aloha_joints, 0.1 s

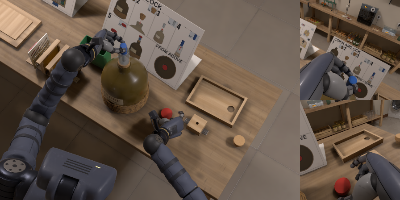R joints 33 24 -59 103 -12 -79 132, 596 -84 54, 59 42 -70, 58 -82 0, 53, tips 15 1 124, 15 93 125, 6 44 74, -10 40 66, -21 40 59. L joints 51 19 -17 109 28 -90 79, 639 128 366, 39 -68 -61, -87 -50 0, 8, tips 15 -31 124, 15 -62 125, 7 -45 63, -10 -42 56, -22 -42 51. Torso joints 661. Camera -157 -252 1709, 42 14 -89, 37 -93 3
[0.894, 0.327, -0.294, 1.907, 0.496, -1.569, 1.377, 0.08, 0.015, -0.031, 0.124, 0.015, -0.062, 0.125, 0.007, -0.045, 0.063, -0.010, -0.042, 0.056, -0.022, -0.042, 0.051, 0.571, 0.425, -1.029, 1.791, -0.217, -1.379, 2.296, 0.55, 0.015, 0.001, 0.124, 0.015, 0.093, 0.125, 0.006, 0.044, 0.074, -0.010, 0.040, 0.066, -0.021, 0.040, 0.059, 0.661]

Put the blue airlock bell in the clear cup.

[0.856, 0.331, -0.295, 1.916, 0.485, -1.539, 1.373, 0.00, 0.016, -0.046, 0.120, 0.017, -0.048, 0.121, 0.006, -0.045, 0.063, -0.010, -0.043, 0.056, -0.021, -0.041, 0.052, 0.571, 0.425, -1.029, 1.791, -0.217, -1.379, 2.296, 0.55, 0.016, 0.000, 0.125, 0.015, 0.093, 0.125, 0.006, 0.044, 0.074, -0.010, 0.040, 0.066, -0.021, 0.040, 0.059, 0.661]
